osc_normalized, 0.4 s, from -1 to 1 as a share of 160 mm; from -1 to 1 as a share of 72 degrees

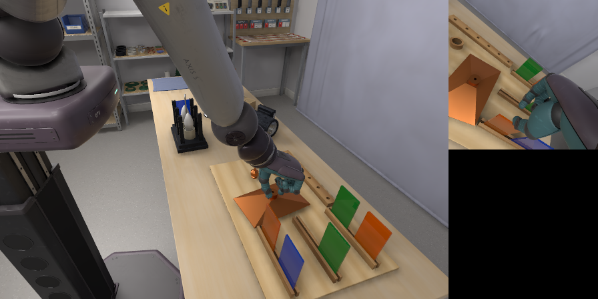R 519 -87 181, 0 1 -100, 96 26 0, 6, tips 15 32 124, 15 62 125, 6 44 75, -10 40 66, -21 40 60. Base. Camera 367 -487 578, 7 82 -56, 100 -8 1

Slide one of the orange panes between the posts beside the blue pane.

[-0.007, -0.036, -0.125, -0.001, 0.003, -0.007, 0.87, 0.000, 0.000, 0.000, 0.000, 0.000, 0.000, 0.000, 0.000, 0.000, 0.000, 0.000, 0.000, 0.000, 0.000, 0.000, 0.000, 0.000, 0.000]
